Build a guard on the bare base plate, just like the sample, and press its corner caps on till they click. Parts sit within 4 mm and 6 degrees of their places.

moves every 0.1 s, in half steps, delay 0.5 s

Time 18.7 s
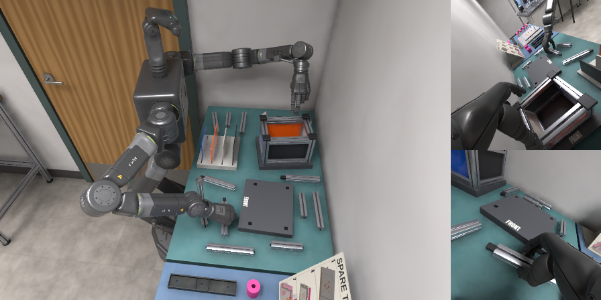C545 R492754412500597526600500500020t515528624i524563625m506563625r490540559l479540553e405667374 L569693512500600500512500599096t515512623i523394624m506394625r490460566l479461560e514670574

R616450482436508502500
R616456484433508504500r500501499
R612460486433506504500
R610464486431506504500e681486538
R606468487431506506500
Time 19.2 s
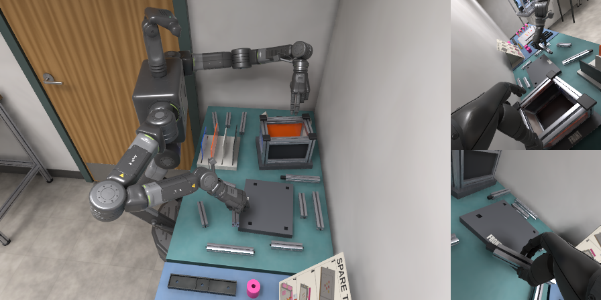C545 R511733406499599486600501496020t516528624i524563625m506563625r490541557l478542551e425669367 L569693512500600500512500599096t515512623i523394624m506394625r490460566l479461560e514670574

R606468487431508506500
R589482496433508508500
R566496504433506508500
R533520509441504509500e592518576
R501548512455504508500e563530560
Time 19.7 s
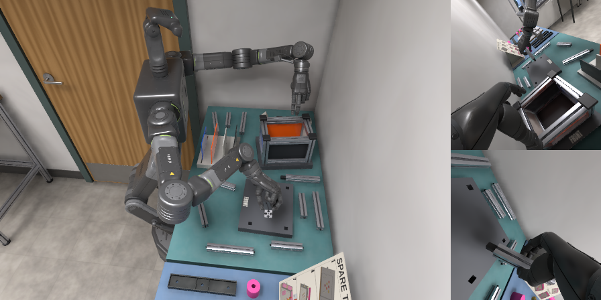C545 R537724400493579439599500490020t516528624i524563625m506563625r490542556l478542551e472666373 L569693512500600500512500599096t515512623i523394624m506394625r490460566l479461560e514670574

R485558511469502505500e542534544
R488554505
R494532501494500499500
R498512502
hold
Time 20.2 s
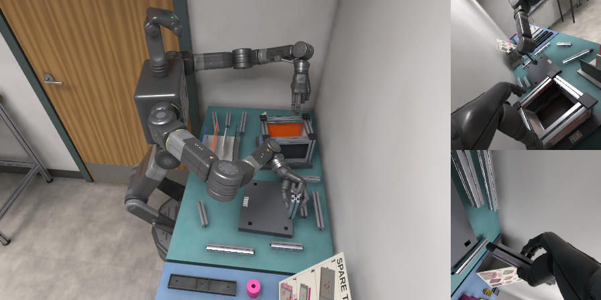C545 R554722399484536408599500483020t516528624i524563625m506563625r490542556l478542551e498669391 L569693512500600500512500599096t515512623i523394624m506394625r490460566l479461560e514670575

hold
R498496502
hold
hold
R496496502
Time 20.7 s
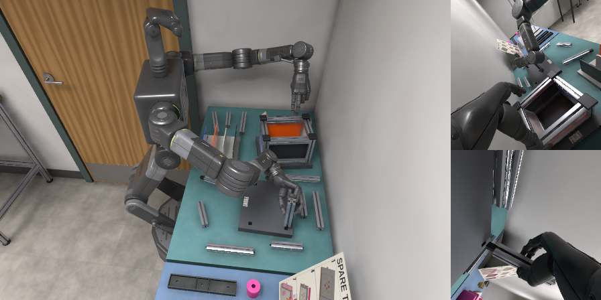C545 R552731399483526405598500483020t516528624i524563625m506563625r490542556l478542551e501674394 L569693512500600500512500599096t515512623i523394624m506394625r490460566l479461560e514670574

hold
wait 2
R498498502498498502500
R498504502496496504500
R498506502t500519494r500501500
R498508502498498502500
